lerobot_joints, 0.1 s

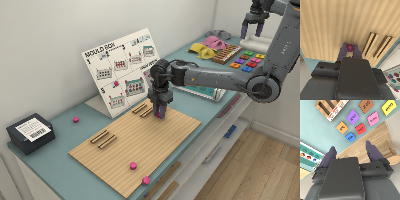R joints 36 -4 -7 66 3 -103 5, 619 -169 197, 0 0 -100, 0 -100 0, 94. L joints 2 1 37 86 9 -88 74, 354 498 23, 0 0 -100, 87 49 0, 22. Torso joints 651. Base. Camera -388 844 655, 76 -31 -57, -37 -93 1
{"right_j1.pos": 35.8, "right_j2.pos": -4.3, "right_j3.pos": -7.0, "right_j4.pos": 66.5, "right_j5.pos": 2.8, "right_j6.pos": -102.5, "right_j7.pos": 5.4, "right_grip.pos": 100, "left_j1.pos": 1.9, "left_j2.pos": 1.0, "left_j3.pos": 37.3, "left_j4.pos": 85.8, "left_j5.pos": 8.6, "left_j6.pos": -87.9, "left_j7.pos": 73.6, "left_grip.pos": 23, "t1.pos": 651.1, "forward.pos": 0.0, "left.pos": 0.0, "turn_left.pos": 0.0}

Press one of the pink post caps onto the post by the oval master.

{"right_j1.pos": 35.8, "right_j2.pos": -4.3, "right_j3.pos": -7.0, "right_j4.pos": 66.5, "right_j5.pos": 2.8, "right_j6.pos": -102.6, "right_j7.pos": 5.4, "right_grip.pos": 100, "left_j1.pos": 1.8, "left_j2.pos": 1.0, "left_j3.pos": 37.2, "left_j4.pos": 86.2, "left_j5.pos": 8.6, "left_j6.pos": -88.2, "left_j7.pos": 73.6, "left_grip.pos": 0, "t1.pos": 651.1, "forward.pos": 0.0, "left.pos": 0.1, "turn_left.pos": 0.0}
